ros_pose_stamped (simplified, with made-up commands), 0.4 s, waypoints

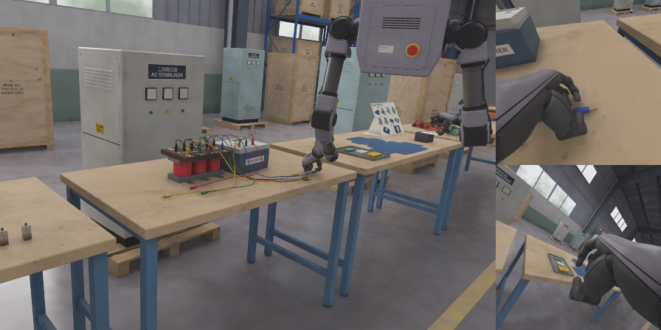R 510 -171 284, 42 43 -80, 61 51 60, 10, tips 15 29 108, 22 64 110, 5 43 75, -11 40 66, -27 38 59. L 362 363 13, 45 -17 -87, -16 -98 11, 10, tips 15 -29 108, 22 -64 109, 5 -44 75, -11 -40 66, -27 -37 59. Base. Camera -1606 -156 552, 88 40 -26, 43 -90 7
right_pose: {position: {x: 0.5102, y: -0.1712, z: 0.2839}, orientation: {x: 0.393, y: 0.863, z: 0.299, w: 0.107}}
right_gripper: {position: 0.0101}
right_thumb: {thumb_x: 0.0155, thumb_y: 0.0286, thumb_z: 0.1084}
right_index: {index_x: 0.0224, index_y: 0.0642, index_z: 0.1096}
right_middle: {middle_x: 0.0050, middle_y: 0.0431, middle_z: 0.0746}
right_ring: {ring_x: -0.0113, ring_y: 0.0401, ring_z: 0.0661}
right_little: {little_x: -0.0271, little_y: 0.0377, little_z: 0.0592}
left_pose: {position: {x: 0.3620, y: 0.3634, z: 0.0128}, orientation: {x: 0.966, y: -0.062, z: 0.239, w: 0.075}}
left_gripper: {position: 0.0099}
left_thumb: {thumb_x: 0.0152, thumb_y: -0.0289, thumb_z: 0.1080}
left_index: {index_x: 0.0224, index_y: -0.0638, index_z: 0.1091}
left_middle: {middle_x: 0.0050, middle_y: -0.0438, middle_z: 0.0745}
left_ring: {ring_x: -0.0113, ring_y: -0.0399, ring_z: 0.0664}
left_little: {little_x: -0.0270, little_y: -0.0374, little_z: 0.0593}
base: {forward: 0.0000, left: 0.0000, turn_left: 0.000}

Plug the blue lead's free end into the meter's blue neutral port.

right_pose: {position: {x: 0.5104, y: -0.1716, z: 0.2841}, orientation: {x: 0.393, y: 0.863, z: 0.299, w: 0.107}}
right_gripper: {position: 0.0099}
right_thumb: {thumb_x: 0.0157, thumb_y: 0.0284, thumb_z: 0.1084}
right_index: {index_x: 0.0218, index_y: 0.0643, index_z: 0.1098}
right_middle: {middle_x: 0.0050, middle_y: 0.0430, middle_z: 0.0751}
right_ring: {ring_x: -0.0112, ring_y: 0.0398, ring_z: 0.0666}
right_little: {little_x: -0.0273, little_y: 0.0376, little_z: 0.0592}
left_pose: {position: {x: 0.3617, y: 0.3657, z: -0.0033}, orientation: {x: 0.965, y: -0.074, z: 0.239, w: 0.078}}
left_gripper: {position: 0.0101}
left_thumb: {thumb_x: 0.0151, thumb_y: -0.0290, thumb_z: 0.1080}
left_index: {index_x: 0.0227, index_y: -0.0642, index_z: 0.1092}
left_middle: {middle_x: 0.0050, middle_y: -0.0437, middle_z: 0.0749}
left_ring: {ring_x: -0.0113, ring_y: -0.0402, ring_z: 0.0668}
left_little: {little_x: -0.0275, little_y: -0.0373, little_z: 0.0594}
base: {forward: 0.0000, left: 0.0002, turn_left: 0.000}
